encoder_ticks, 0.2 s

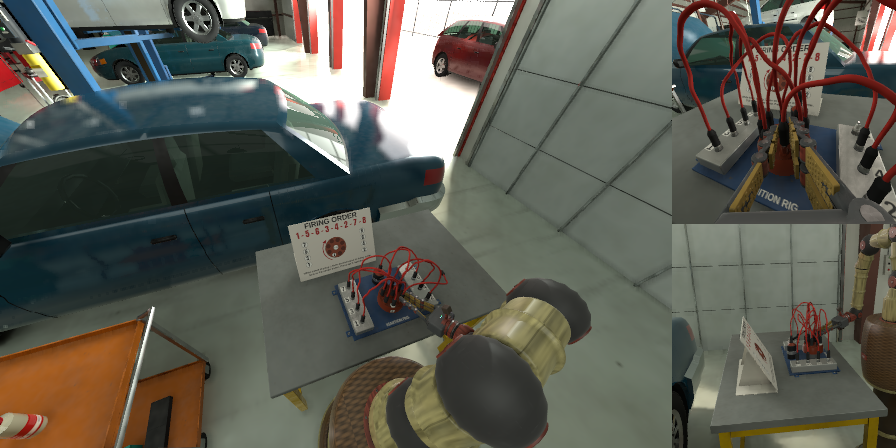R joints 76 8 84 79 79 75 9, 364 -250 138, 89 36 -29, 37 -93 -1, 17. Torso joints 388. Base. Camera 50 158 1014, 66 -22 -71, -32 -95 0
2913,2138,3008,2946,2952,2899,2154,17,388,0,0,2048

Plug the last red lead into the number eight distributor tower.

2912,2150,3007,2941,2956,2895,2146,0,386,0,0,2048
